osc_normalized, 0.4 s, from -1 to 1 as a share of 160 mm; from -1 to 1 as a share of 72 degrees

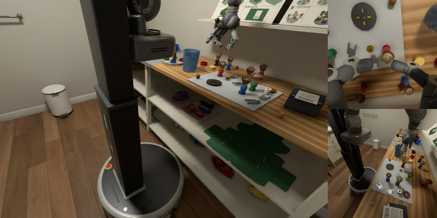R 581 -5 1053, 0 0 -100, 20 98 0, 32, tips 0 -29 158, 30 125 157, 0 27 160, -30 123 159. Base. Camera -251 -608 1226, 47 69 -55, 84 -55 3

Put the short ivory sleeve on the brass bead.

[0.133, -0.667, -0.016, -0.001, -0.001, -0.185, 0.58, 0.000, 0.000, 0.000, 0.000, 0.000, 0.000, 0.000, 0.000, 0.000, 0.000, 0.000, 0.000, 0.000, 0.000, 0.000]
